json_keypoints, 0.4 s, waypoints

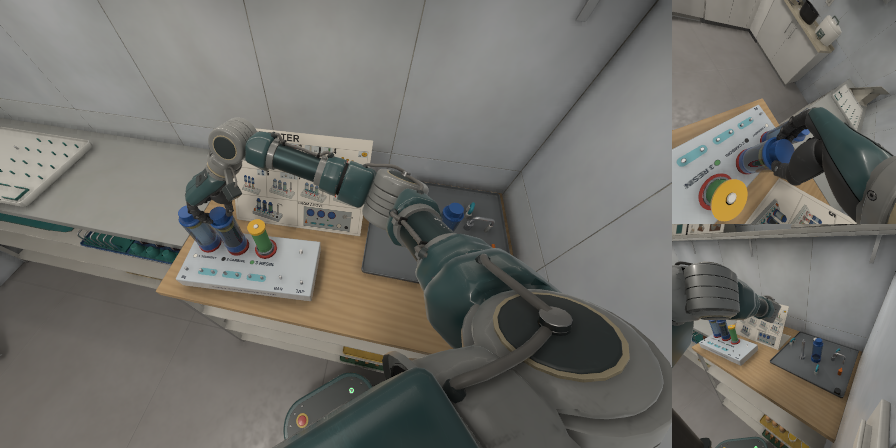R 588 51 215, 4 -2 -100, 21 98 -1, 32, tips 13 23 124, 23 68 126, 6 71 126, -10 43 56, -22 42 51. Base. Head -27 56. Camera 119 -35 738, 50 -25 -83, -45 -89 0
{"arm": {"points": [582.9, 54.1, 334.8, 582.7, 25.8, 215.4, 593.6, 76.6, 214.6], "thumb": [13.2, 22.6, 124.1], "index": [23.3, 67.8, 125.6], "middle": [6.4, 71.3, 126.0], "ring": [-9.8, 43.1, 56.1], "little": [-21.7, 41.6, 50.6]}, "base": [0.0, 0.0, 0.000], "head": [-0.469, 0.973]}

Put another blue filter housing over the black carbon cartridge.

{"arm": {"points": [587.1, 57.8, 333.2, 572.4, 42.9, 213.6, 605.0, 60.4, 213.1], "thumb": [17.1, 41.7, 119.1], "index": [21.9, 59.0, 123.3], "middle": [6.3, 60.2, 122.6], "ring": [-10.0, 42.6, 56.0], "little": [-21.4, 41.6, 50.5]}, "base": [0.1, 0.0, 0.000], "head": [-0.468, 0.972]}
